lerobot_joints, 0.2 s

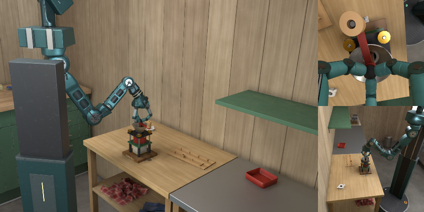R joints 52 23 112 -20 -99 -158, 318 -367 1065, 0 0 -100, -11 99 0, 14, tips 0 -17 135, 13 7 136, -13 7 136. Torso joints 803. Base. Camera -1406 -672 1766, 94 11 -33, 12 -99 2
{"j1.pos": 52.2, "j2.pos": 23.1, "j3.pos": 111.7, "j4.pos": -19.9, "j5.pos": -98.9, "j6.pos": -157.9, "grip.pos": 10, "thumb_x.pos": 0.0, "thumb_y.pos": -17.2, "thumb_z.pos": 135.4, "index_x.pos": 12.7, "index_y.pos": 7.3, "index_z.pos": 135.8, "middle_x.pos": -12.6, "middle_y.pos": 7.3, "middle_z.pos": 135.5, "t1.pos": 803.0, "forward.pos": 0.0, "left.pos": 0.0, "turn_left.pos": 0.0}

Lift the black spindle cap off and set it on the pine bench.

{"j1.pos": 52.2, "j2.pos": 24.2, "j3.pos": 112.5, "j4.pos": -20.0, "j5.pos": -100.6, "j6.pos": -158.6, "grip.pos": 0, "thumb_x.pos": 0.0, "thumb_y.pos": -5.7, "thumb_z.pos": 127.7, "index_x.pos": -3.2, "index_y.pos": -1.6, "index_z.pos": 122.4, "middle_x.pos": 2.3, "middle_y.pos": -1.7, "middle_z.pos": 122.6, "t1.pos": 803.1, "forward.pos": 0.1, "left.pos": 0.0, "turn_left.pos": 0.0}
